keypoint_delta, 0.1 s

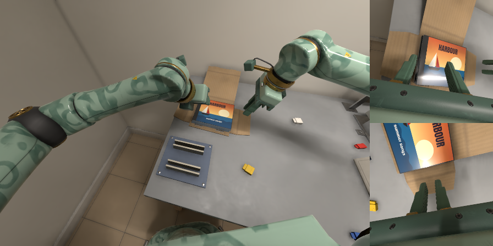R 218 359 324, -23 97 8, 31 0 95, 16. L 49 346 354, 40 77 49, 91 -25 -34, 55. Base. Head -9 53. Camera 428, 0 80 60, 100 0 0

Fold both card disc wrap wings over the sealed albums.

R504501499505501499505501499 L492501503501500500501501500 B500500500
